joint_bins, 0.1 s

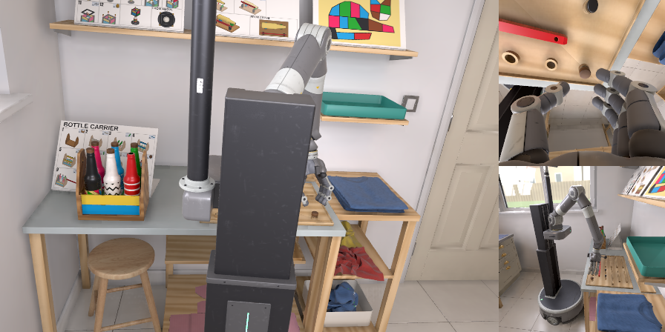R joints 27 48 4 110 -44 35 71, 476 -252 94, -15 -19 -97, 30 -94 14, 44, tips 0 -35 176, 30 33 178, 0 33 178, -30 33 178. Torso joints 846. Base. Camera -971 51 814, 92 -2 -38, 1 -100 9

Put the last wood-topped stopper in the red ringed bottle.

129 132 127 124 132 128 126 74 128 128 128 128 128 128 128 128 128 128 128 128 128 128 128 128
